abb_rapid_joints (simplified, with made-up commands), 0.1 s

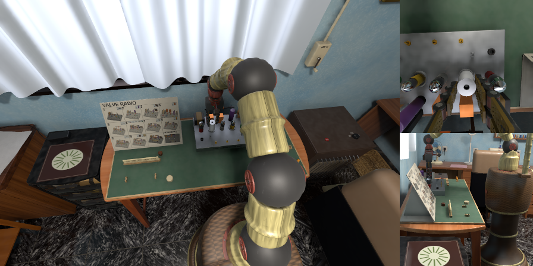R joints 5 29 30 76 1 47 1, 671 -49 145, -3 1 -100, 11 99 1, 36. Torso joints 263. Base. Camera 49 174 959, 56 -13 -82, -23 -97 0
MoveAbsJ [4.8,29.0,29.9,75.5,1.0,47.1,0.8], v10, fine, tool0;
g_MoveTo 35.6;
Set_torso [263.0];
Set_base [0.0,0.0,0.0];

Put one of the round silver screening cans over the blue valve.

MoveAbsJ [4.8,29.1,29.9,75.5,0.9,46.9,0.9], v20, fine, tool0;
g_MoveTo 50.8;
Set_base [-0.1,0.0,0.0];
